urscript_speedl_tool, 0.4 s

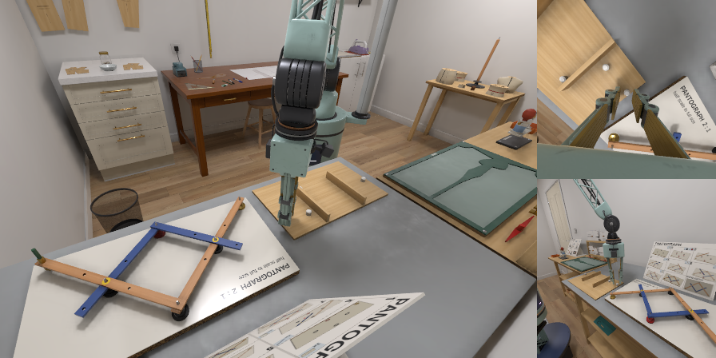R 65 462 492, 0 100 1, -26 1 -96, 30. Base. Camera 512, 2 58 81, 100 -3 0

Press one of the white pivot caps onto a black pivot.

speedl(in_tool([0.001, 0.001, 0.029, 0.00, 0.00, 0.00]), a=5)
rq_move(211)
set_base([0.000, 0.000, 0.000])
